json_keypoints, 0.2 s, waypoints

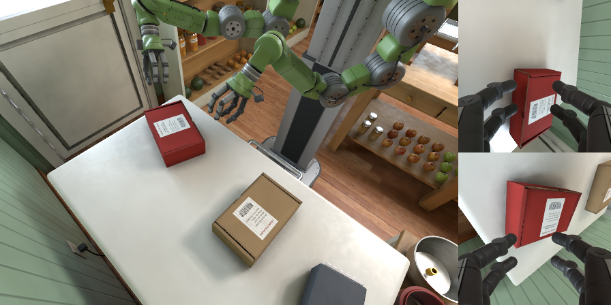R 570 -394 1056, 42 53 -74, 8 79 61, 46, tips 18 -31 147, 18 31 147, -18 31 147, -18 -34 147. L 537 -109 1055, 65 -16 -74, 72 -17 67, 47, tips 19 31 147, 18 -32 147, -18 -32 147, -18 31 146. Base. Camera 959 266 1623, -47 -36 -81, -66 75 5
{"right": {"points": [519.9, -457.6, 1144.5, 567.1, -420.3, 1035.5, 572.6, -368.1, 1075.9], "thumb": [18.2, -31.1, 146.9], "index": [18.4, 31.1, 146.8], "middle": [-18.4, 30.7, 146.6], "ring": [-18.4, -33.5, 146.7]}, "left": {"points": [458.2, -89.6, 1143.8, 560.7, -114.5, 1077.5, 512.4, -103.3, 1032.5], "thumb": [18.7, 30.9, 146.7], "index": [18.4, -32.0, 146.6], "middle": [-18.4, -31.5, 146.9], "ring": [-18.4, 30.7, 146.5]}, "base": [0.0, 0.0, 0.000]}

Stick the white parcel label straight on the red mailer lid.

{"right": {"points": [520.4, -458.3, 1143.8, 567.4, -421.1, 1034.7, 572.9, -368.8, 1075.0], "thumb": [18.2, -31.2, 146.9], "index": [18.4, 30.4, 146.7], "middle": [-18.4, 30.8, 146.5], "ring": [-18.4, -31.7, 146.6]}, "left": {"points": [457.6, -89.6, 1144.0, 559.7, -113.8, 1077.1, 511.8, -102.6, 1032.7], "thumb": [18.7, 31.0, 146.7], "index": [18.4, -31.0, 146.6], "middle": [-18.4, -31.2, 147.1], "ring": [-18.4, 30.8, 146.4]}, "base": [0.0, 0.1, 0.000]}
